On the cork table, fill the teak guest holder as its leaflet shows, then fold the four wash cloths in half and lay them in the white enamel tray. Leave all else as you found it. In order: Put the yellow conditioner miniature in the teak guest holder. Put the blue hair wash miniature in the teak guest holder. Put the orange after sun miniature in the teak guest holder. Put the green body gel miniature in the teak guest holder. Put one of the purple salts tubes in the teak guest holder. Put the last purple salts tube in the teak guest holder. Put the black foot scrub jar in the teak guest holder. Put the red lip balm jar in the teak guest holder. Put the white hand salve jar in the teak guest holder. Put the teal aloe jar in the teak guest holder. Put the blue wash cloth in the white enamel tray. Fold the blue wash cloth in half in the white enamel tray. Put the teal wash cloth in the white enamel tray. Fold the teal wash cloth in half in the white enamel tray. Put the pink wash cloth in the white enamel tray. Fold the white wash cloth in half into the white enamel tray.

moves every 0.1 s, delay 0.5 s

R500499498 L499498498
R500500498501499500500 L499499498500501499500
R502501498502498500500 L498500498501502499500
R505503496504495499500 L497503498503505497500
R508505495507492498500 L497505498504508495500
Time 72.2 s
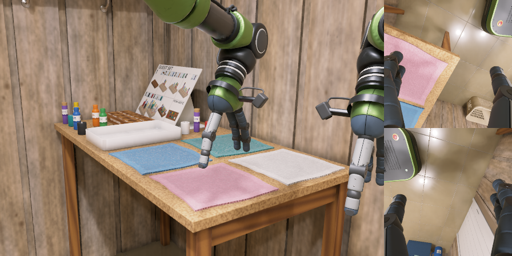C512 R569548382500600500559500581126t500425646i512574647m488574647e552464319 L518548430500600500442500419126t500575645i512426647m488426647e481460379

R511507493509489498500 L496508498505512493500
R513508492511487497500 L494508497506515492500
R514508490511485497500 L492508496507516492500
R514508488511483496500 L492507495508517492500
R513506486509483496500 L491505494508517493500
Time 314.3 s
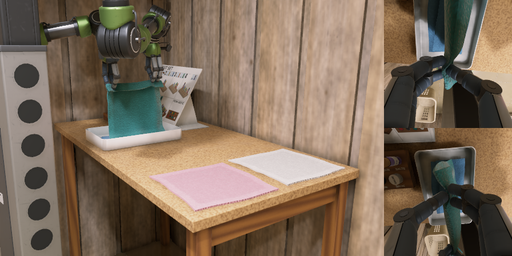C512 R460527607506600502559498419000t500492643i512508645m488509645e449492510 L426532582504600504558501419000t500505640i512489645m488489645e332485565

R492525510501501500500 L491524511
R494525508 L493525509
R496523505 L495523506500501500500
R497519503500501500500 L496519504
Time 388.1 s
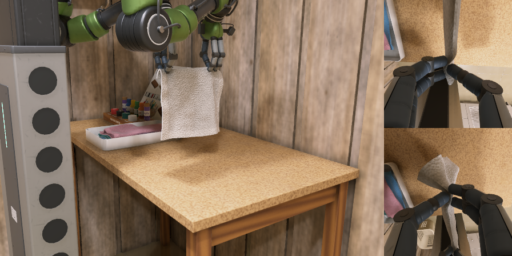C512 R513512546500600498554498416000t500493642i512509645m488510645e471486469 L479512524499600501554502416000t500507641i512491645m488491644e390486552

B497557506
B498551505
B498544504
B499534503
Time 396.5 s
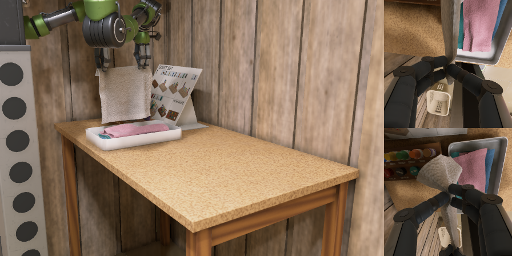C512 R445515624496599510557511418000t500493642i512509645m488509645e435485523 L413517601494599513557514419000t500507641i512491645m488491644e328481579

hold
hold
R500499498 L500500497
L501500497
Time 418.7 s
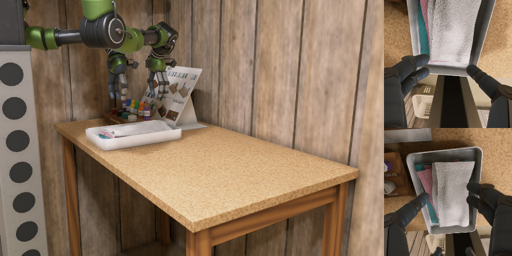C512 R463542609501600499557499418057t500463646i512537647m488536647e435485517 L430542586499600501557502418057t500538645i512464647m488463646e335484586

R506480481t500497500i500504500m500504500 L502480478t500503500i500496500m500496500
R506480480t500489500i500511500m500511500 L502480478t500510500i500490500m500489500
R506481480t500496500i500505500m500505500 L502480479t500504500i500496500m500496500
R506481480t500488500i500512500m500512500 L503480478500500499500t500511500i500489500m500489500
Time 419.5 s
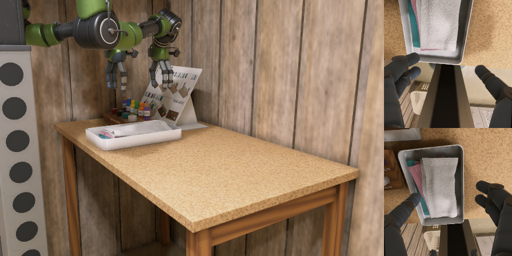C512 R468530598501600499557499418088t500447646i512552647m488552647e433486511 L432530573499600501557502418087t500553646i512448647m488448647e337484590

R503486486t500496500i500504500m500504500 L501486484t500504500i500495500m500495500
R502490490t500492500i500509500m500509500 L500491489t500510500i500490500m500490500
R501494494 L500493493
hold
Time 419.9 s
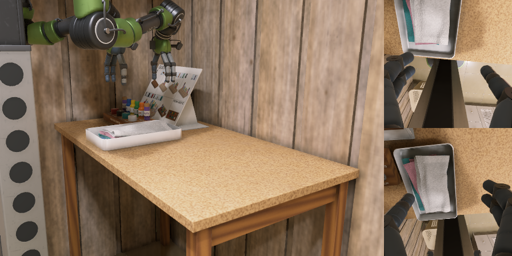C512 R470523591501600499557499418108t500437646i512562647m488562647e431486509 L433524566500600502557502418106t500562646i512439647m488439647e339484591

R500498498 Li500499500
R499499499
R499499499500501500500
hold
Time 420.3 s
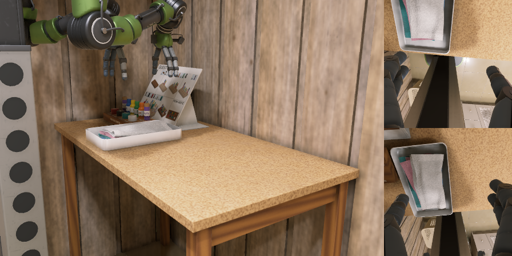C512 R472519586501600499557499418126t500428646i512571647m488572647e430486507 L434519560500600502557502418126t500572646i512429647m488429647e343485592

hold
hold
hold
hold
hold
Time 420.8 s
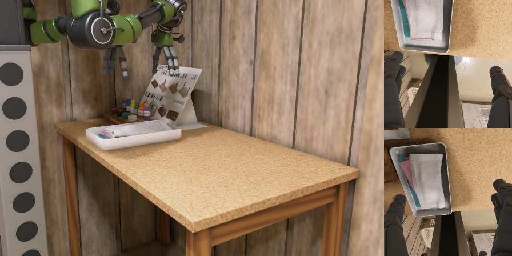C512 R472518586501600499557499418126t500425646i512574647m488574647e430486507 L434518560500600501557501418126t500575646i512426647m488426647e343485592

hold
hold
hold
hold
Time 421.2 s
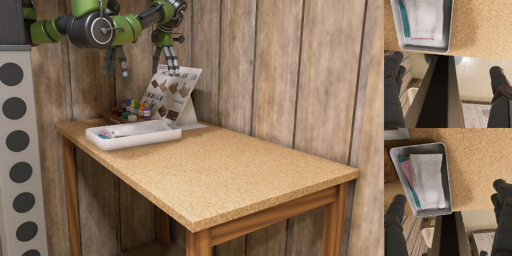C512 R472518586501600499557499418126t500425646i512574647m488574647e430486507 L434518560500600501557501418126t500575646i512426647m488426647e343485592

hold
hold
hold
hold
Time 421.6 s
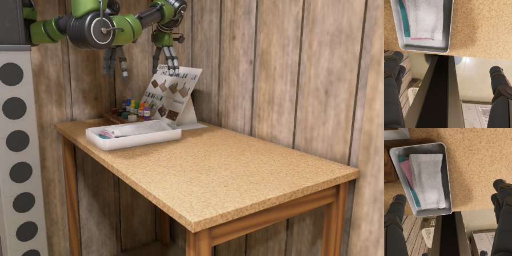C512 R472518586501600499557499418126t500425646i512574647m488574647e430486507 L434518560500600501557501418126t500575646i512426647m488426647e343485592

done
